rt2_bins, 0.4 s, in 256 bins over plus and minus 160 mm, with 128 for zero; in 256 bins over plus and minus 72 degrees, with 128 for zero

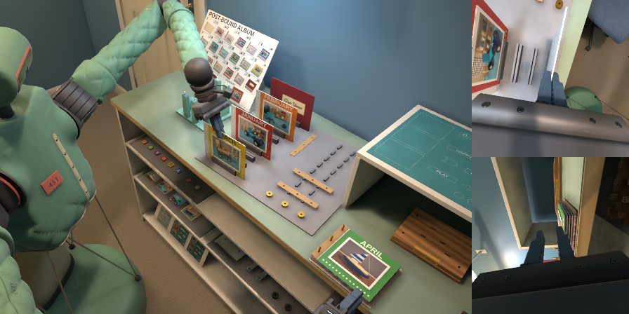R 1021 -179 869, 59 81 0, 13 -10 -99, 22. L 582 252 969, 36 -21 -91, -51 -86 0, 1. Base. Camera 822 -704 1758, -14 73 -67, 98 20 1

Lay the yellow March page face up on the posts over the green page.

0 128 128 128 128 128 128 204 128 128 148 128 128 128 255 128 128 128
